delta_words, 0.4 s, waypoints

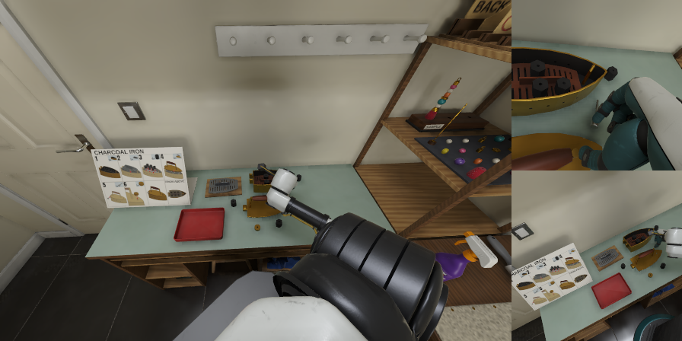R 108 632 490, -18 98 8, 56 3 83, 19, tips 15 23 124, 15 71 125, 6 44 74, -10 41 65, -21 39 60. Base. Camera 761, 0 72 70, 100 0 0

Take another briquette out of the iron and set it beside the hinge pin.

R left 4 down 17 away 103 tipnear 13 cw 3 tipright 13t500500500i500500500m500500500r500500500l500500500 B500500500
